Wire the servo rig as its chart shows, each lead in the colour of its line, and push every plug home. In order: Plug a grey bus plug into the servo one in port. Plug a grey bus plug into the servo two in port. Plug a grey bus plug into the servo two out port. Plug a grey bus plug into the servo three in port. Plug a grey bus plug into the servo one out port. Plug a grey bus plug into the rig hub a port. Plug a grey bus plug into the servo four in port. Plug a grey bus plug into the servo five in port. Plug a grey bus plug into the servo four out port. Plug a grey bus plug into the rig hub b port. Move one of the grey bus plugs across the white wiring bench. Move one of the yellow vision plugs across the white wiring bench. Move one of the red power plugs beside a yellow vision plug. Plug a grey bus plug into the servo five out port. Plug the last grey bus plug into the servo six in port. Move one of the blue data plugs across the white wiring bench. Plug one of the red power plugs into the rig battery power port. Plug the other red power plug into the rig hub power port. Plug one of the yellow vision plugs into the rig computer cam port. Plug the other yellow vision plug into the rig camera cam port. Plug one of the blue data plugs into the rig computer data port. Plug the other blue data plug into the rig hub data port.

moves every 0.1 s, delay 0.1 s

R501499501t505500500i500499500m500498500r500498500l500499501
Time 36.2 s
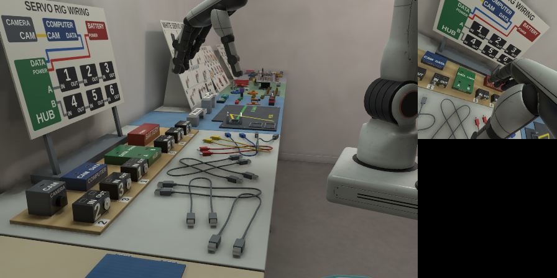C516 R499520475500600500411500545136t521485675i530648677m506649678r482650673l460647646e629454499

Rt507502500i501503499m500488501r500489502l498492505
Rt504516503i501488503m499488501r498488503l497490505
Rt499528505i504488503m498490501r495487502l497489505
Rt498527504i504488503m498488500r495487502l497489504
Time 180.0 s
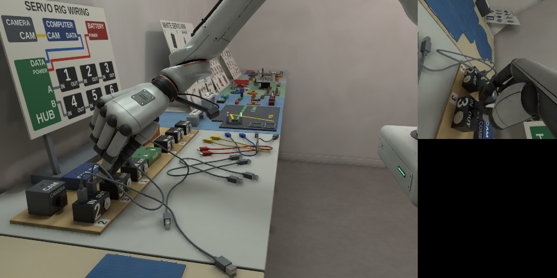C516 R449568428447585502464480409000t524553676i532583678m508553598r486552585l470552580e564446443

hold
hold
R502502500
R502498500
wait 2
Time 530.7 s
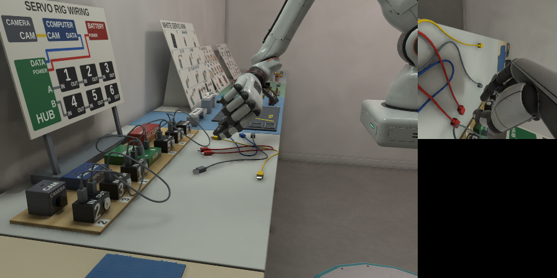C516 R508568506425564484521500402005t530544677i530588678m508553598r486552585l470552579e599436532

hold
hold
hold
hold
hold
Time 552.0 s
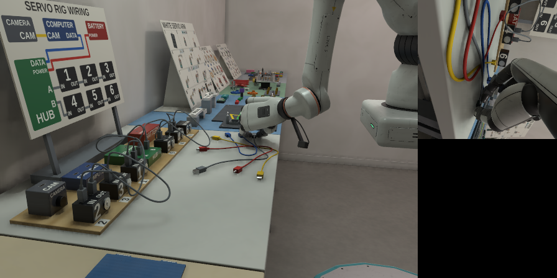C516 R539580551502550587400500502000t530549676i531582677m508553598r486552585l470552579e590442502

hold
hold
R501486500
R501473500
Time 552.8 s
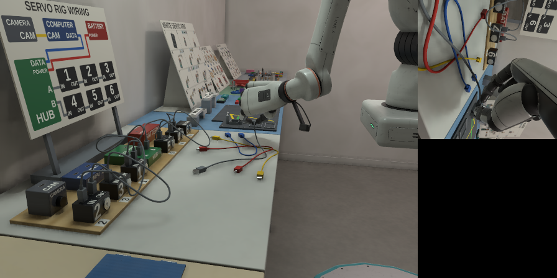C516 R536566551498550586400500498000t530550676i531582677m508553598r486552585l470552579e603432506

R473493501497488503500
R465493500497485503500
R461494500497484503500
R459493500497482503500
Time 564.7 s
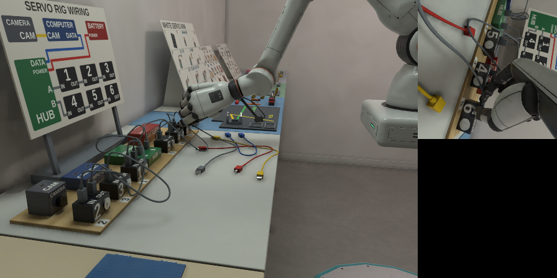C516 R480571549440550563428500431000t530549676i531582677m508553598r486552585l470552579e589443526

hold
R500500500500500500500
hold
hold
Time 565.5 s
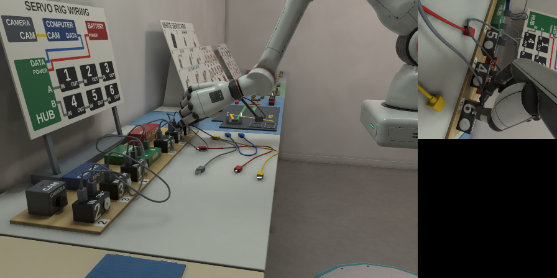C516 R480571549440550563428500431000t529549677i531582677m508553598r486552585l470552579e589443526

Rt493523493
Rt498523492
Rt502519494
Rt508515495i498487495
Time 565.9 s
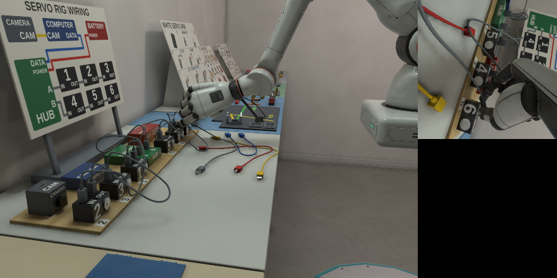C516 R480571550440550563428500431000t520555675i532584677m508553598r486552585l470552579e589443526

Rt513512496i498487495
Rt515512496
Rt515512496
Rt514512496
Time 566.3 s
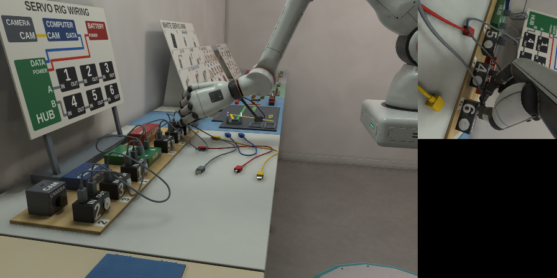C516 R480570550440549563428500431000t527553676i531584677m508553598r486552585l470552579e589443526

hold
hold
R506493497
R510483495498499500500
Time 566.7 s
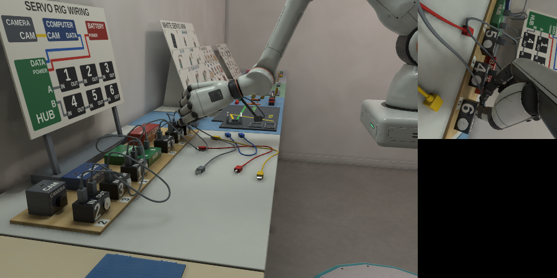C516 R480569549440550563428500431000t532552676i531584677m508553598r486552585l470552579e590442526

R510482497495496501500t500514496
R509488503492493500500t491514496i499488496
R509494507490490500500t491514496
R509495508489488499500t494514496
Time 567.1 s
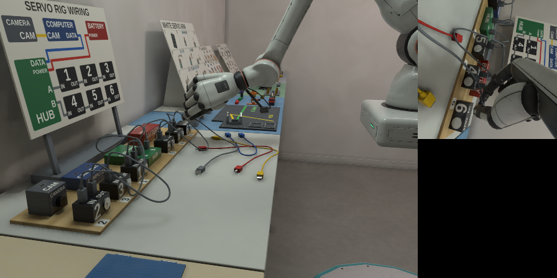C516 R484564549434555551435493424000t528553677i531584677m508553598r486552585l470552579e596437530

R510496508489487497500t497514495
R509496508489486495500
R508496508491486494500t502513496
R508496508493486492500
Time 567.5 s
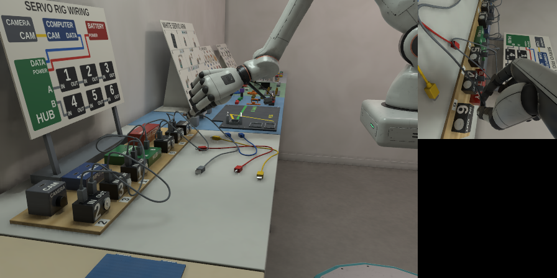C516 R487563551430565528451485414000t524554676i532584677m508553598r486552585l470552579e599437539

R507496506496485491500
R506496506499486490500
R506497504501487489500
R505496504502488488500
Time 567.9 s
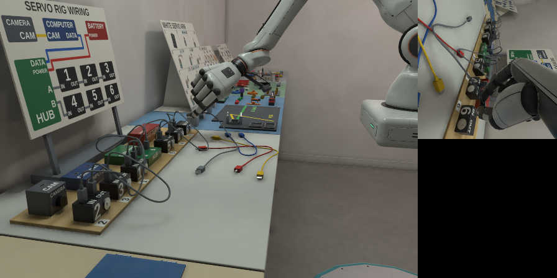C516 R490563552436575513468489406000t524553676i532584677m508553598r486552585l470552579e600439543

R504497503504489489500
R502501502505492491500
R500514501504495493500
R497526501502497495500
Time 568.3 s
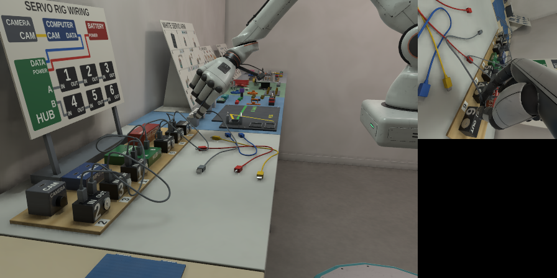C516 R491566553445583510480498402000t525553676i532584677m508553598r486552585l470552579e597441544

R496527501501498498500
R496519501
R497508501
R496501501
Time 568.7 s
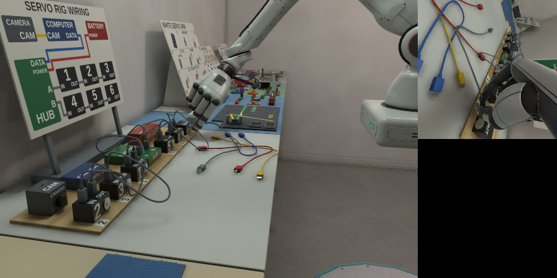C516 R490575553447584510481499402000t525553676i532584677m508553598r486552585l470552579e592446546

R496495501501500503500
R497492501501501505500
R495490502501501506500
R494491502502500506500
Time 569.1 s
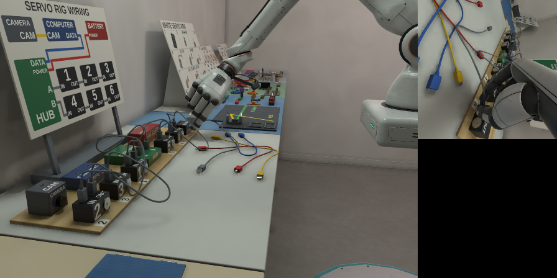C516 R487572554442581511481499402000t525553676i532584677m508553598r486552585l470552579e593446546

R495493502502500505500
R495494501501500505500
R496496501501500506500
R497499501501500506500
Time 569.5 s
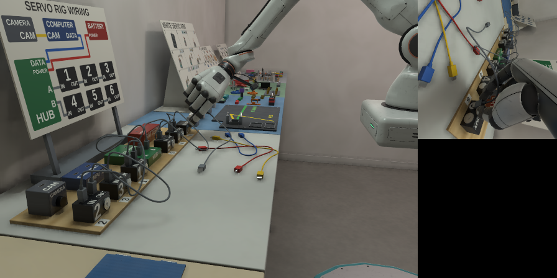C516 R485570554436576512481500402000t525553676i532584677m508553598r486552585l470552579e594445546

R497498501501500506500
R497497501501500506500
R497498501501500506500
R498496501501500505500
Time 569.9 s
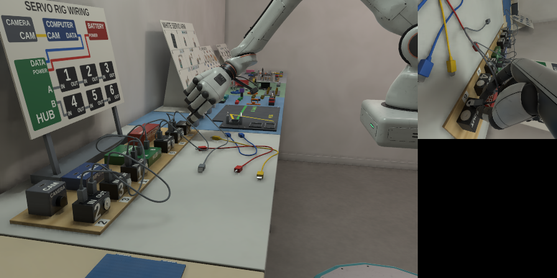C516 R483569555430570513481500402000t526553676i532584677m508553598r486552585l470552579e594445546

R506488499
R515476496
R521465495
R521459495500501499500
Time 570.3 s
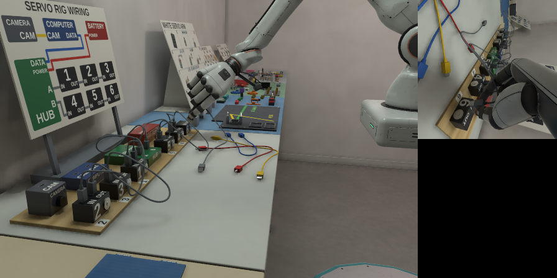C516 R488560554428568514481500402000t525553676i532584677m508553598r486552585l470552579e600438543

R514459496499502498500
R504462496498502497500
R495472493498501496500
R488482487498499495500
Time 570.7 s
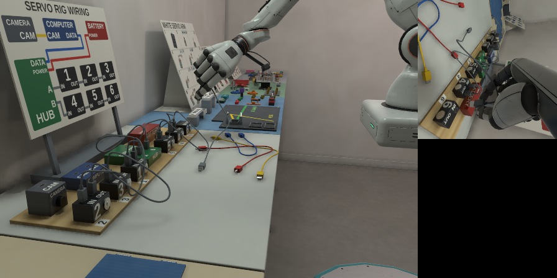C516 R491545552430570515478499402000t525553676i532584677m508553598r486552585l470552579e609431539

R479490476498498494500
R472495468498498493500
R469498464498498493500
R468498462498498493500
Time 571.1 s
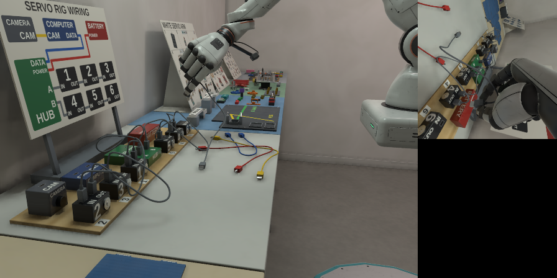C516 R481542541438578511480498402000t525554676i532584677m508553598r486552585l470552579e605432535

R468498462499498493500
R468497462499499494500
R472499466499500496500
R478502473499501497500
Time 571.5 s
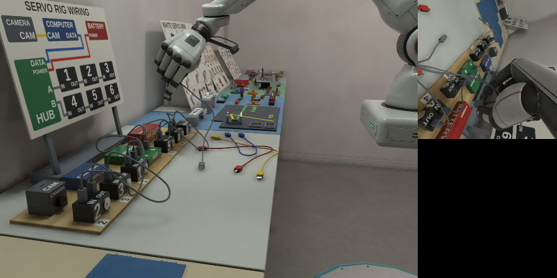C516 R466543522448585509482500402000t524554676i532584677m508553598r486552585l470552579e592440529

R485510482
R491520488499500500500
R497532495
R500537499500500501500
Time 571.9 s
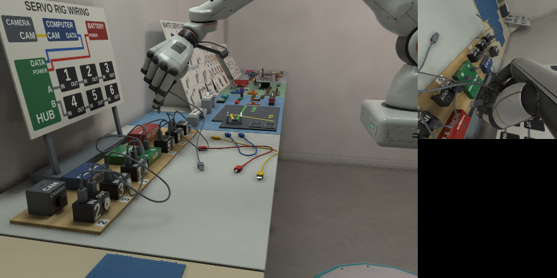C516 R461551516450586509481499402000t524554676i532584677m508553598r486552585l470552579e586446528

R502533501
R502523501
R502510501
R502503501
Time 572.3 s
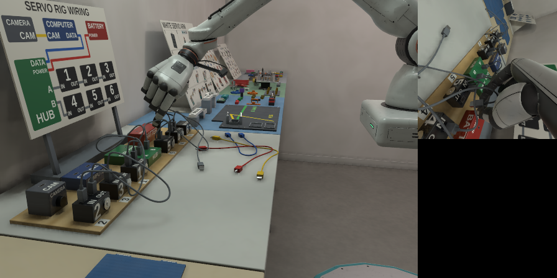C516 R461562516450586509481499402000t524554676i532584677m508553598r486552585l470552579e582450528

hold
hold
R503500501497503502500
R506501501494505503500
R508501502493505504500
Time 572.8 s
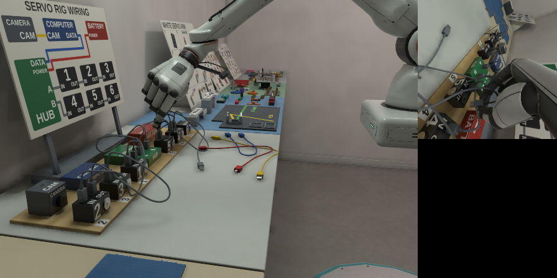C516 R462563516448585508478496402000t524554676i532584677m508553598r486552585l470552579e583449529

R508502502493506504500
R507502502493506504500
R507501501493505504500
R508501501493505504500
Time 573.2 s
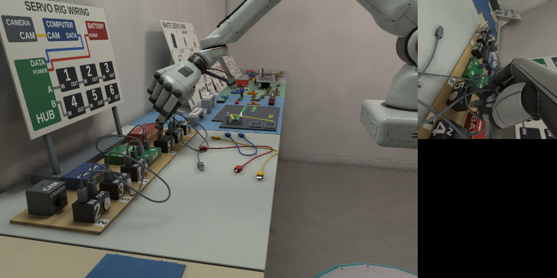C516 R464563516444583504470484406000t524554676i532584677m508553598r486552585l470552579e585448530

R508501501493505504500
hold
hold
hold
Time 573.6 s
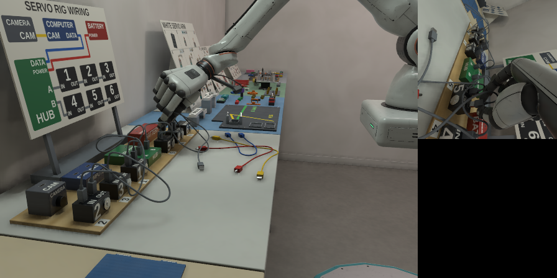C516 R466564517441581501466476409000t524554676i532584677m508553598r486552585l470552579e586447531

R502500500
hold
hold
hold
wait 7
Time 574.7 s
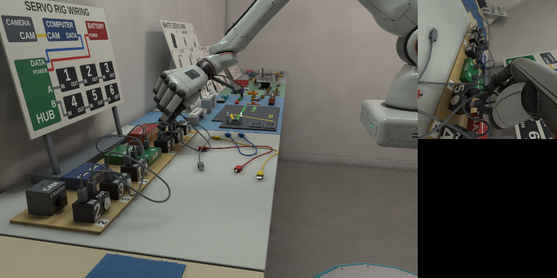C516 R466564516441581501466476409000t524554676i532584677m508553598r486552585l470552579e586447531

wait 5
R501501500499501501500
R501502500498501501500
R501502501498501500500
hold
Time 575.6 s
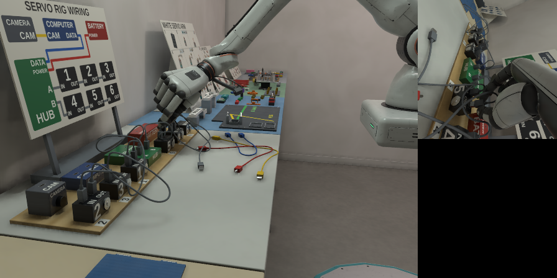C516 R466565516441580500465474410000t524554676i532584677m508553598r486552585l470552579e585448532

R501501500
R501502500
R501503500
R500503500501500500500
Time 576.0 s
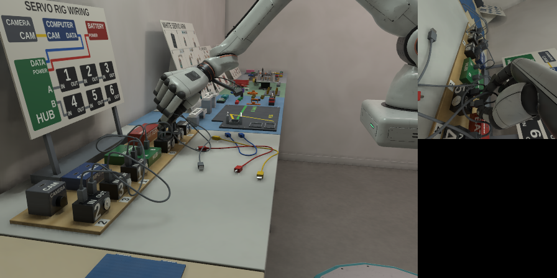C516 R466565516441581499465473410000t524554676i532584677m508553598r486552585l470552579e585448532

R500503500502500500500
R501503499504500500500
R501503499504500499500
R501502499503500499500
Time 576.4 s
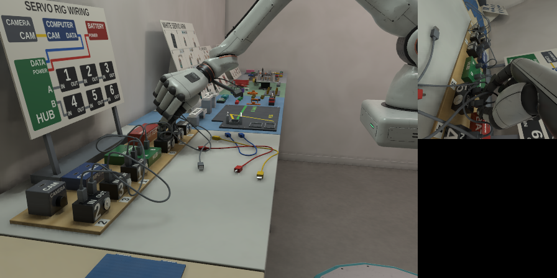C516 R466566516441581502465477409000t524554676i532584677m508553598r486552585l470552579e585448531

hold
R501501499
hold
hold
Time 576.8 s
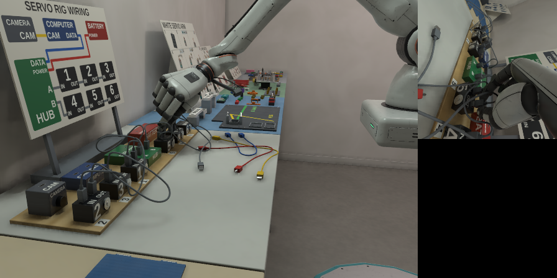C516 R466566516441581503465478409000t524554676i531584677m508553598r486552585l470552579e585448530

R501502500
R501503500
hold
hold
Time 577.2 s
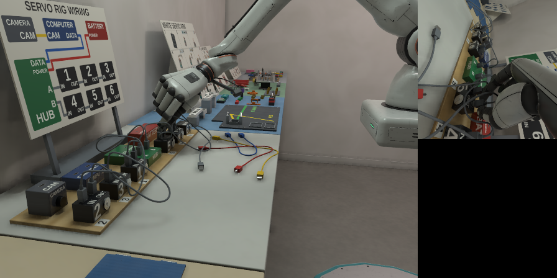C516 R466567516441581503465478409000t524554676i531584677m508553598r486552585l470552579e585448530

hold
hold
hold
R502500500
R502499500
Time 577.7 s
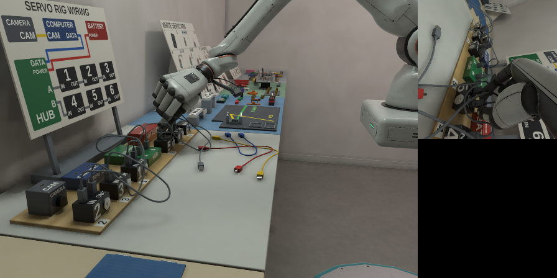C516 R466567516442581503465478409000t524554676i531584677m508553598r486552585l470552579e585448530

hold
R501499500
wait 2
Rt510489500i500505500
Rt510490500
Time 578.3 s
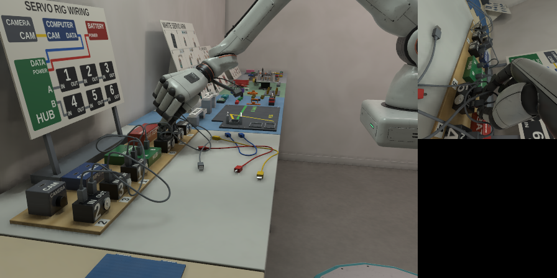C516 R466567516442581503465478409000t524553676i531584677m508553598r486552585l470552579e585448530

Rt510490499
Rt504495500i500506500
Rt499501501i500503501
Rt496503501i500501501
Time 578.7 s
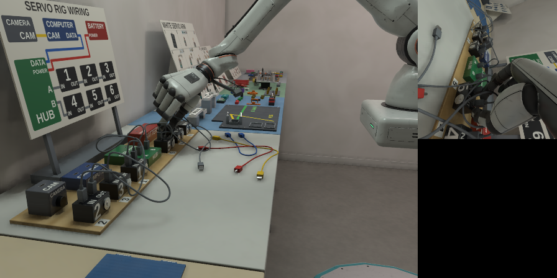C516 R466567516442581504465479409006t535543676i531588676m508553598r486552585l470552579e585448530

hold
Rt497501501i499500501
hold
Rt499500500
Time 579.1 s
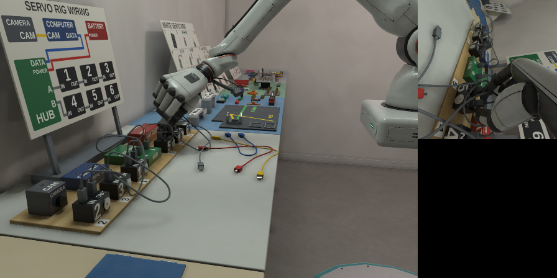C516 R466567516442581504465479409002t530546677i531587678m508553598r486552585l470552579e585448530

Ri500501500
hold
R501498500t500499500
R501495500501498499500
R501492500502495497500
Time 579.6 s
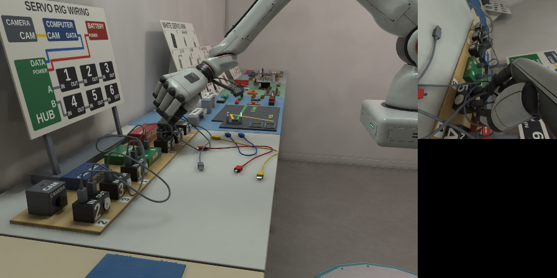C516 R466566516442581504465479409002t530547677i530587678m508553598r486552585l470552579e585448530

R500491499504492495500
R500492499506491494500
R500494499506492494500
R501494500506493495500
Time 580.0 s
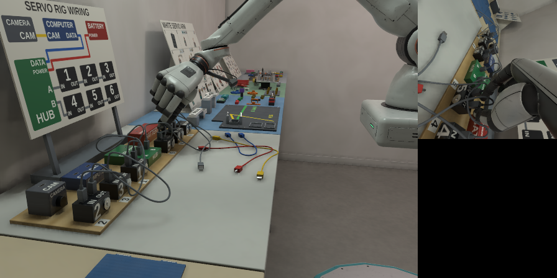C516 R466564515448585503476489404002t530547677i530588678m508553598r486552585l470552579e585448530

R501495500505495496500
R501496500504497497500
R501498500
hold
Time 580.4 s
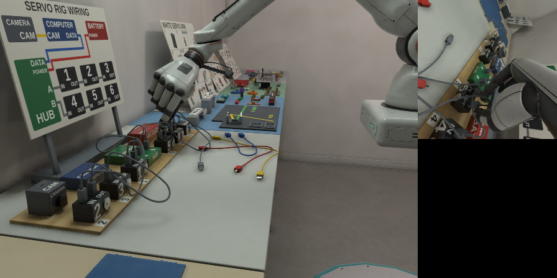C516 R466562515452587506481496402002t530547677i530588678m508553598r486552585l470552579e584449529

hold
R499499502
R499499503
R500499503
hold
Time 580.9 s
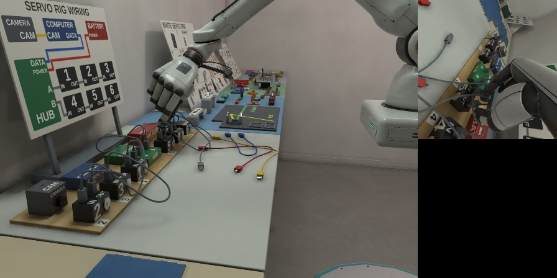C516 R466562516452587506481496402002t530547677i530588678m508553598r486552585l470552579e584449529

hold
hold
Rt500514498i500489496
hold
Rt500514498i500489496
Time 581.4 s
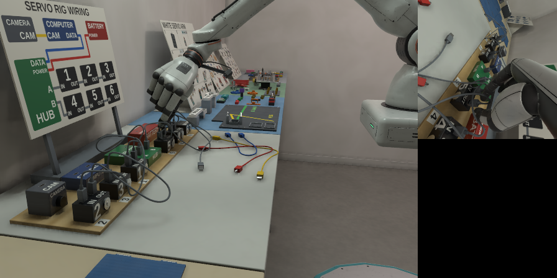C516 R466562516452587506481496402000t530553676i530582676m508553598r486552585l470552579e584449529

R501499500t501509498i499489495
Rt501513497
Rt501517494
Rt502521492
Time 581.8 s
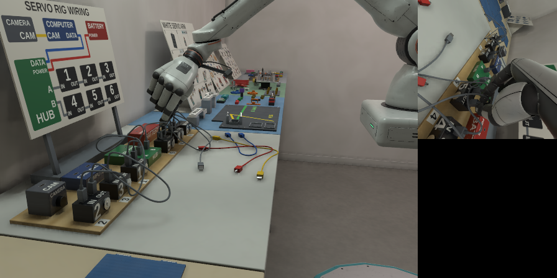C516 R465562516452587506481496402000t530558676i530579675m508553598r486552585l470552579e584449529

Rt503522491
Rt503523490
Rt503523489
hold
